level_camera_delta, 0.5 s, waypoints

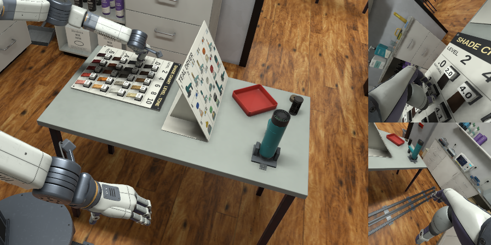R -82 740 397, 0 100 0, 96 0 27, 96, tips 15 -12 123, 21 106 124, 4 106 125, -13 107 122, -28 104 102. L -115 998 1322, -24 97 9, -34 0 -94, 11, tips 14 -28 124, 15 -64 125, 7 -45 63, -10 -43 56, -22 -42 51. Base. Camera 1827, 7 72 69, 100 -9 0

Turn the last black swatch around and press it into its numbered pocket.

R501501501500500500500 L498516500500500500489t504474491i505524491m500501501r500501500l501501501 B500500500
